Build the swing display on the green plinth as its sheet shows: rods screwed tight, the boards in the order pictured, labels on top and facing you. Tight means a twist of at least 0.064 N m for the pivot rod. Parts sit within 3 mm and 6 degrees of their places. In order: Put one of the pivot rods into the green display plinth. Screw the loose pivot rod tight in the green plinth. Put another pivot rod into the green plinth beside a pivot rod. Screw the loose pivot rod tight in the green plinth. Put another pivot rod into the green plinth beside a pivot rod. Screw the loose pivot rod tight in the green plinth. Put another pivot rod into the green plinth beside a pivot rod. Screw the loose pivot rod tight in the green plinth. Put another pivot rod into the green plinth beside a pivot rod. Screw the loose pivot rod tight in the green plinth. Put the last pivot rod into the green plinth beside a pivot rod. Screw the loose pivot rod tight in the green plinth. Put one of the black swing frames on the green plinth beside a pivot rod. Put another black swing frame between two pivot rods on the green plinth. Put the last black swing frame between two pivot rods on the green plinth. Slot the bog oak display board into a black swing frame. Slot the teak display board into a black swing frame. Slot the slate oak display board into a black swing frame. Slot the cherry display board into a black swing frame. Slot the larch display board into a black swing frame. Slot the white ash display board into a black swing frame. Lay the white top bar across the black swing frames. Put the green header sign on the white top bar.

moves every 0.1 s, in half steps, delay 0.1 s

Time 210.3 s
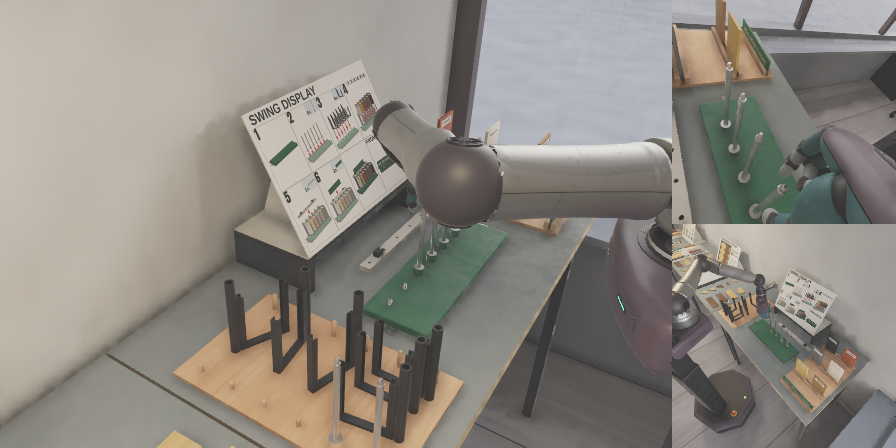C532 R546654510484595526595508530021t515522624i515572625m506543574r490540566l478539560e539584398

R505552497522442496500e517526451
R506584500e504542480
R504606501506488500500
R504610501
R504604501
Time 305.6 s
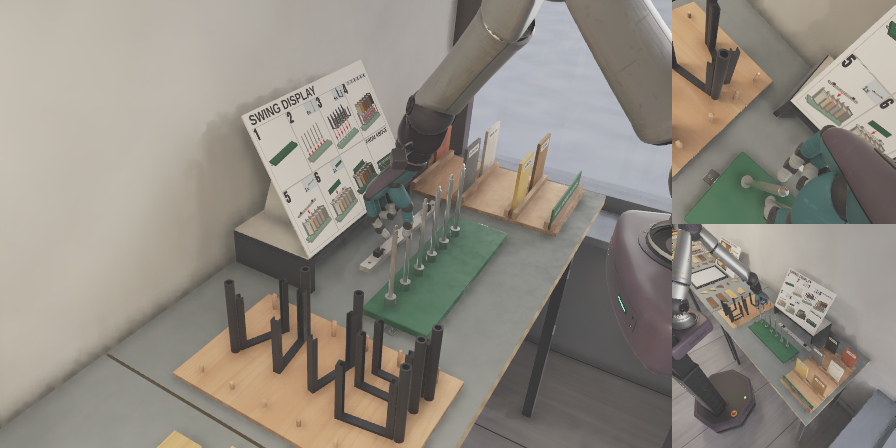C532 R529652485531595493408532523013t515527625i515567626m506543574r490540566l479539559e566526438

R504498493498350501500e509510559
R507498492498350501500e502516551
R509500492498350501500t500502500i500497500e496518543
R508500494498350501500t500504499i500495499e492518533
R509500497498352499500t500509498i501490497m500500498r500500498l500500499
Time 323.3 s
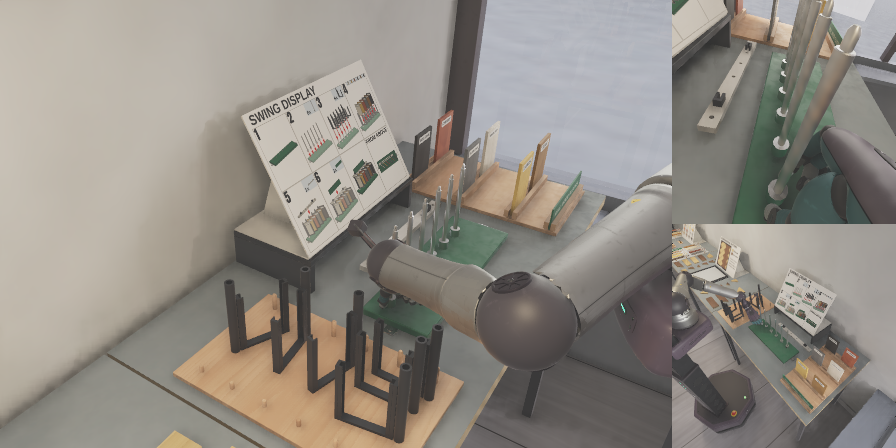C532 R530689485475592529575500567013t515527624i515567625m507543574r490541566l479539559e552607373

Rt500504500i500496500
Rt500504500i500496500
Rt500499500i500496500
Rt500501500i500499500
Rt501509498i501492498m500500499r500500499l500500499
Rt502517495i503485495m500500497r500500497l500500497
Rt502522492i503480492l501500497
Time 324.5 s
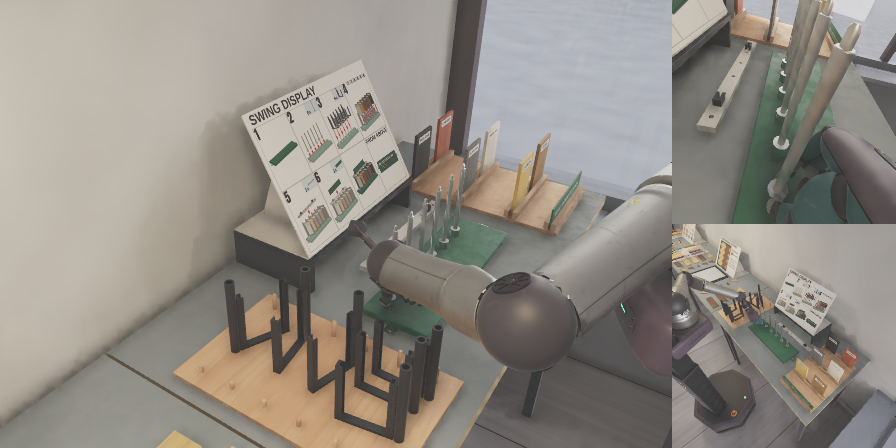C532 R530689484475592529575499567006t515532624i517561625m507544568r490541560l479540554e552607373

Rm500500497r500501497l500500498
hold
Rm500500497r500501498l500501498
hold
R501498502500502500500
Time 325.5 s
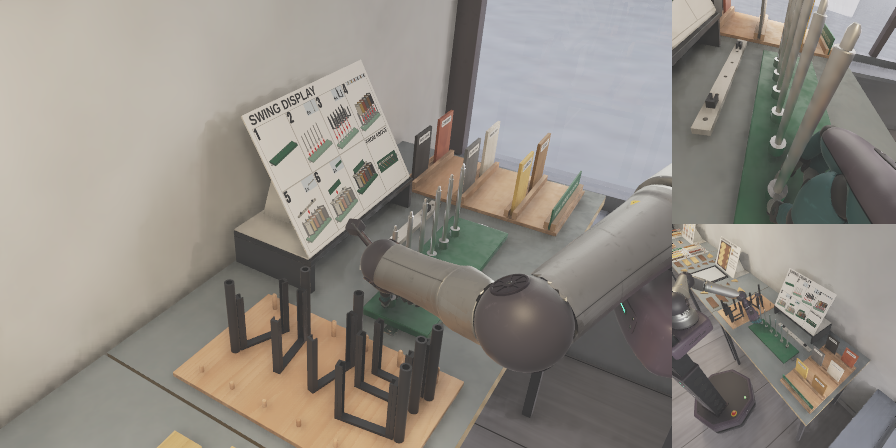C532 R530689484478592532581499558006t514532624i518562626m507545563r490543556l478542551e551609375

R499498502500546500500
R499498502500548500500t507520493i501480492e480516538
R499498502500548500500
R499498502500548500500
R499498502500548500500
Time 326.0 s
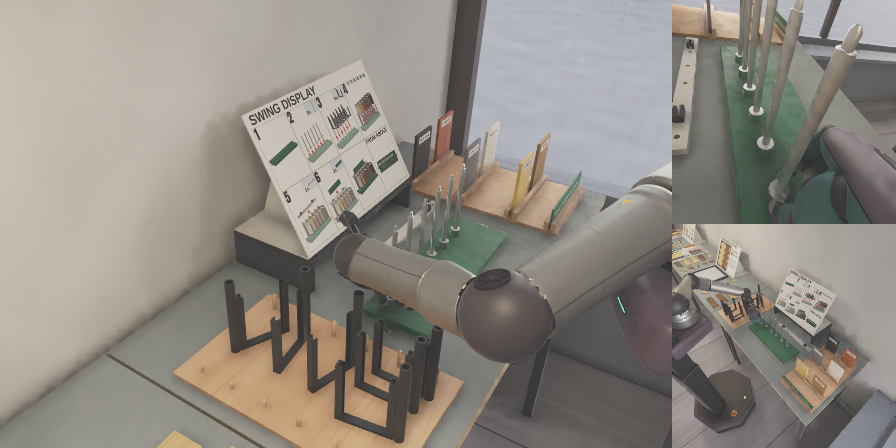C532 R529689485489592537596499530006t512532624i516562625m507545563r490543556l478542551e548611382

R499498502500548500500t509521493
R499498502500548500500
R499498504500548500500
R501498504500548500500t511520493
R501498504500546500500
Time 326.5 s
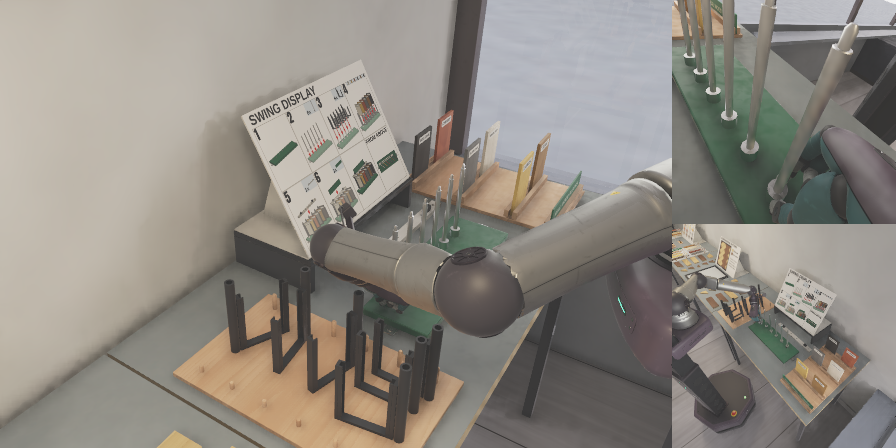C532 R529689484502592539600499497005t512533623i516562625m507545563r490543556l478542551e543611392

R501498504500538500500e483502551
R502498507500528500500
R502498507500518500500
R505498506t514519493
R505498506500506500500
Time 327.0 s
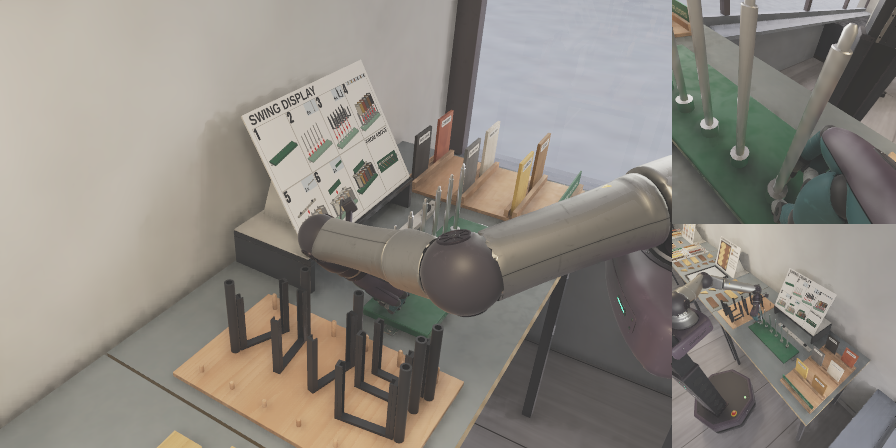C532 R529689484509592538598500479004t510534623i516562625m507545563r490543556l478542551e540611399

hold
Rt515519493
hold
hold
R502500501500500500500
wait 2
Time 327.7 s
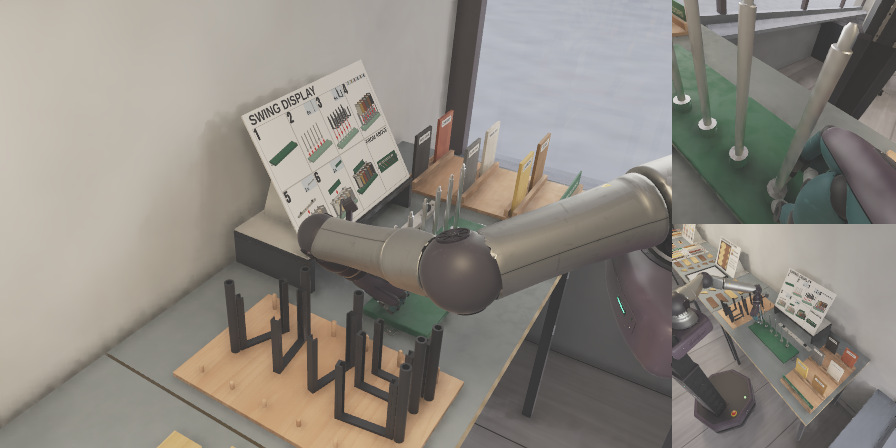C532 R529689484509592538598500479004t511534623i516562625m507545563r490543556l478542551e540610399

R503498503
hold
R502500501500500500500
hold
hold
hold
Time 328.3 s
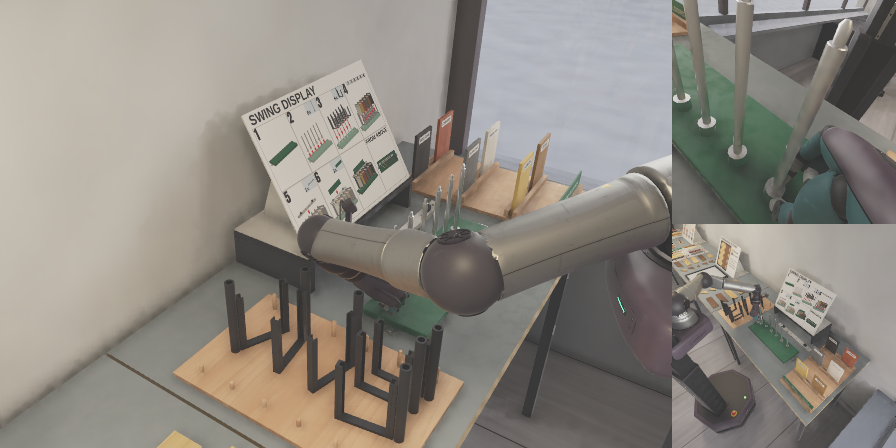C532 R529689483508592538598499479004t513534623i516562625m507545563r490543556l478542551e541611399

hold
Rt508511497i501488496
Rt501502500i500498500
Rt500498500i500502500
Rt500496500i500503500
Rt501492500i500507499m500500502r500499501l500499501
Rt503489501i500509500m500499506r500500503l500500503
Rt502493501i499506500r500498506l500499504
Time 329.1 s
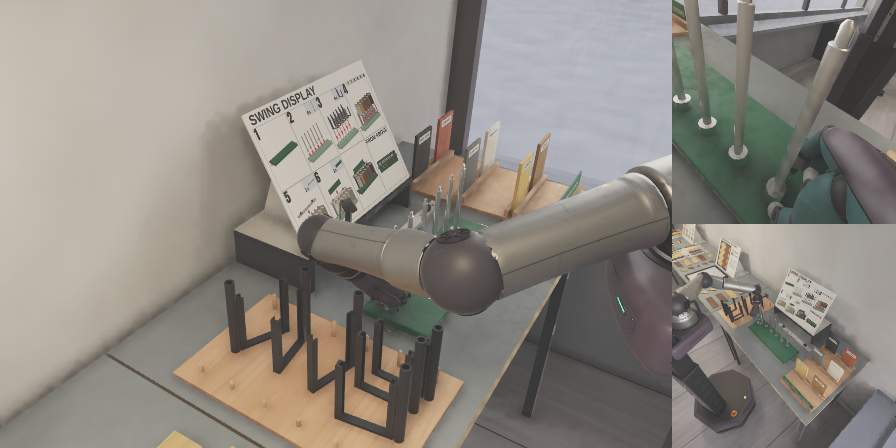C532 R529689484509592538598500479016t513525624i515570625m507544565r490542558l478541552e541611399

Ri500502500m499500506r500499503l501497504
Rm499500506r500497504l501498504
Rt501500500r500498503l501499503
Rr500499503
Rm500500501l500500502
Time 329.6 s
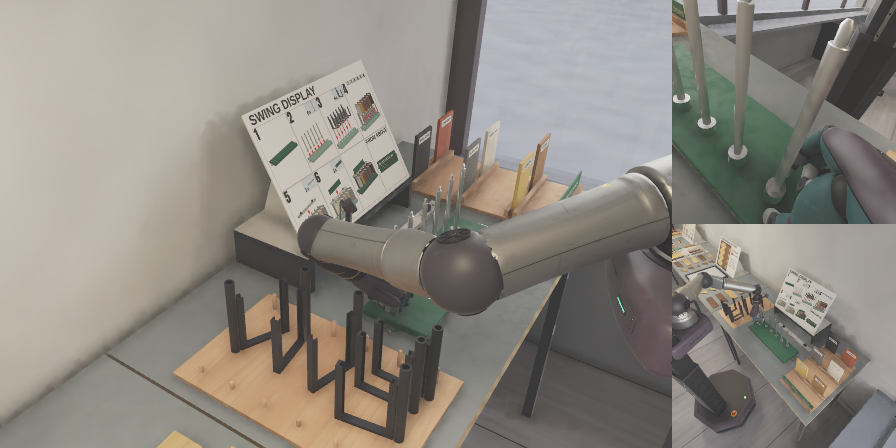C532 R529690484509592538598500479020t515522624i516572625m506543573r490539565l478539559e541611399

Rm500500501r500501501
Rr500501501
R501498502
R503488505500502500500r500500501
R506472508
R506442508
R505414506500502500500
R501388502e497442480
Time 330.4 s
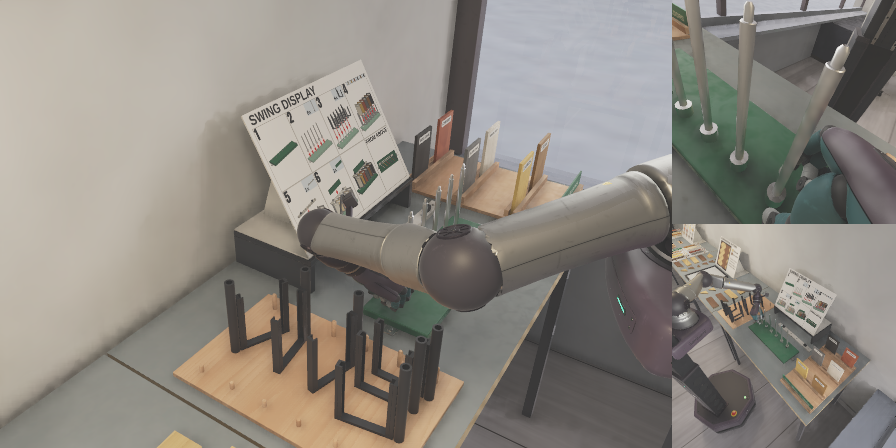C532 R529684485509592538598500478020t515522624i516572625m506543574r490540566l478539560e540606398

R502372501e501438477
R502362501e499436481
R502358501
R502358501
R498358499
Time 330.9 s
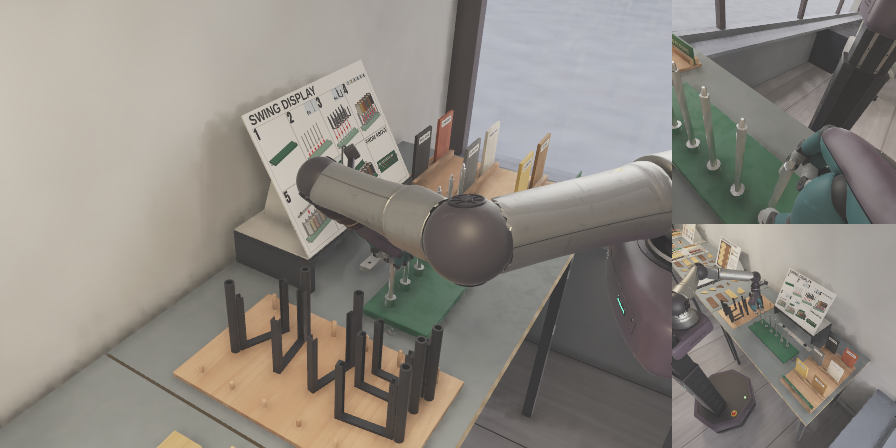C532 R529658484509592538597500478020t515522624i516572625m506543574r490540566l478539560e540592394

R474376490e502442501
R444400477501498498500t500502500i499497500
R429432471498478499500t500505499i500496499
R433462472497450503500t500502500i500499500
R450476479493424508500t500505499i500495499r500500499
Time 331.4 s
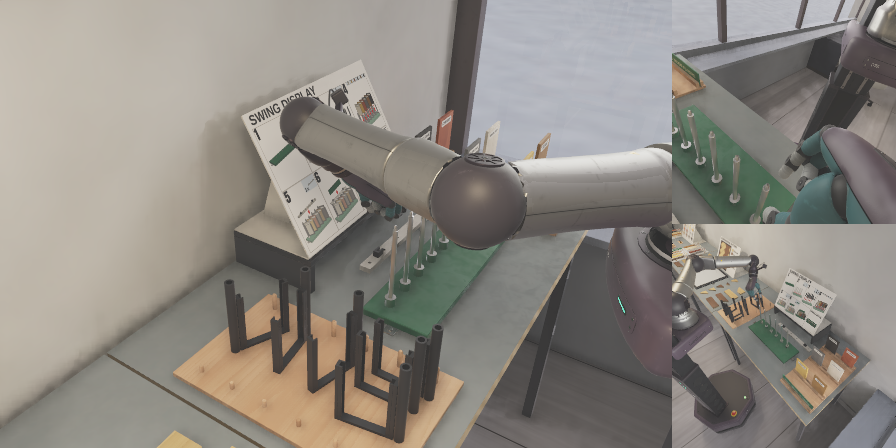C532 R520636481507592538599499483016t515525624i515569625m506543574r490540566l478539560e541582392

R463484485492410512500t500499501i500500501r500501500e544466415
R469484491491404516500t500504499i500496499e549454421
R470484497488402519500t500498501i500501501r500500501e552440432
R466482500485400521500t500498500
R464482502481402521500
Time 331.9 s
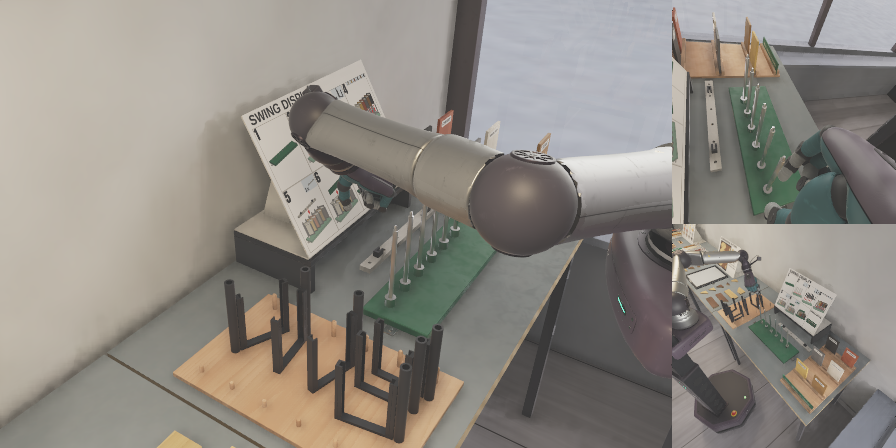C532 R511633478476594526589510544014t515526624i516568625m506543574r490540566l478539560e551571377

R461482503479402521500
R458484502478402518500
R454486501477402514500e527366583
R451486498476402510500e522378607
R447490495480400504500e515402617
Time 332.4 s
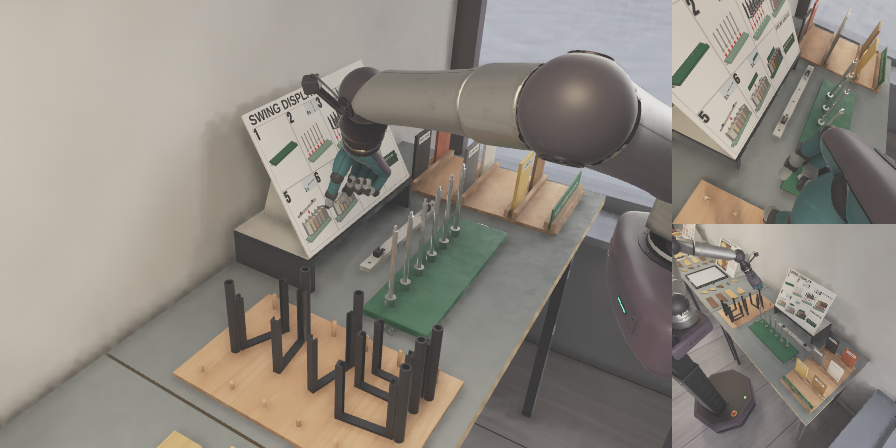C532 R501630476460591487539529587017t515524624i516569626m506543574r490540566l478539560e557545388

R442490491484398499500
R441494487493398496500
R443498483500398492500
R448502478509400492500
R453506476514400494500e492496554
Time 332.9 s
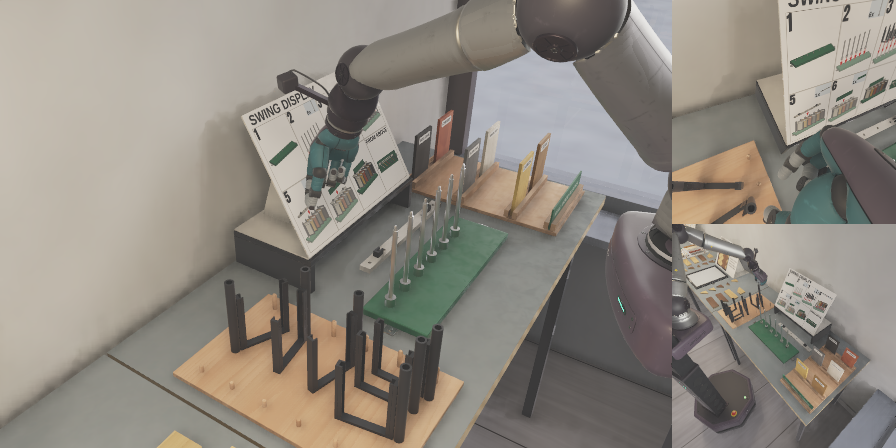C532 R490629473484590459474537589017t515524624i516569626m506543574r490540566l478539560e558535409

R458510473521402500500
R462512472526402504500
R465514469528402510500
R467514469529402515500
R471516471525404520500e513482560
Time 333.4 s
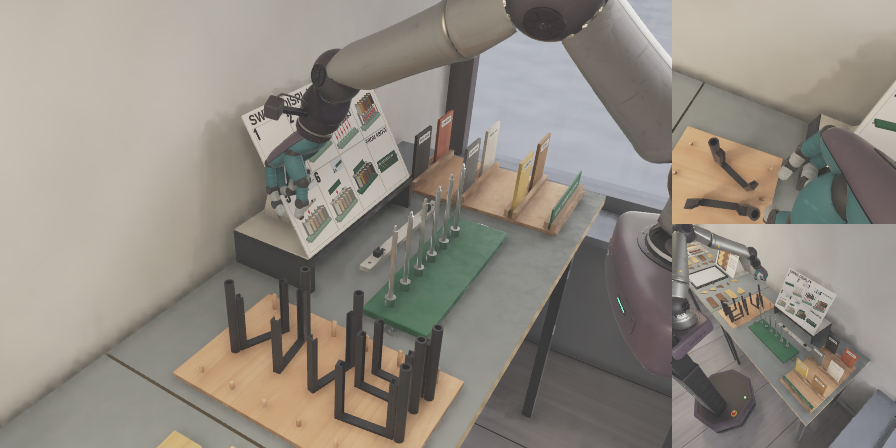C532 R482632467510596472421525556017t515524624i516569626m506543574r490540566l478539560e558533418

R473516471524404524500
R475516472520404525500
R476514474515402525500
R478514477512402524500
R475512480508402521500e487530584
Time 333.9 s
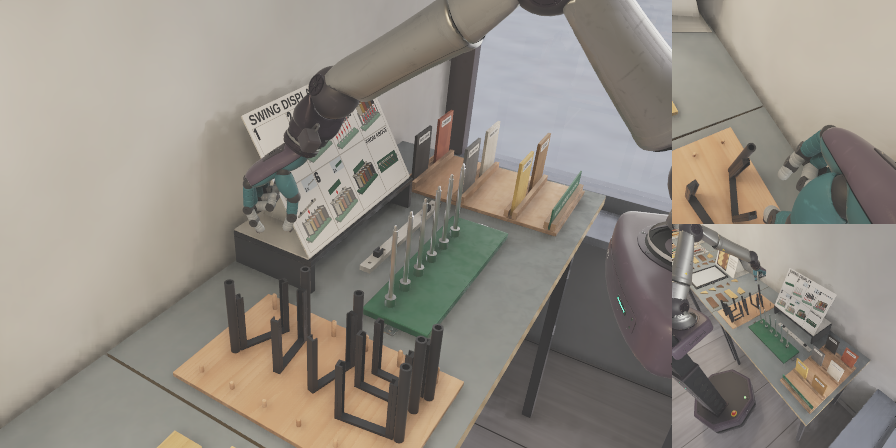C532 R476636462506600494400506494017t515524624i516569626m506543574r490540566l478539560e561531434

R459516475506416516500e468550557
R437522467503434511500
R424540463502460507500
R424556463
R445560473
